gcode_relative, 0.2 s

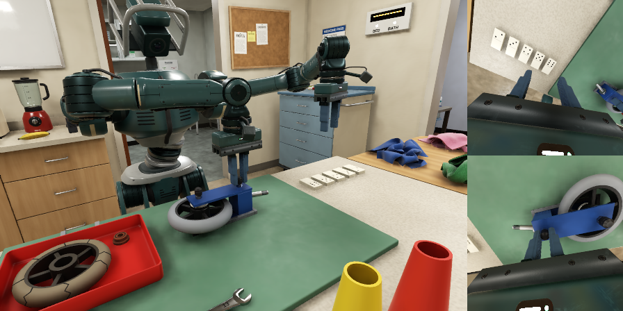R 460 74 106, 0 0 -100, 0 -100 0, 16. L 459 386 194, 1 0 -100, 27 -96 0, 53. Base. Camera 970 -215 360, -83 46 -31, 49 87 -5

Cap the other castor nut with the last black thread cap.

T1 G91 G1 X0.0 Y0.0 Z0.0 A0.0 B0.0 C0.0 S27.0
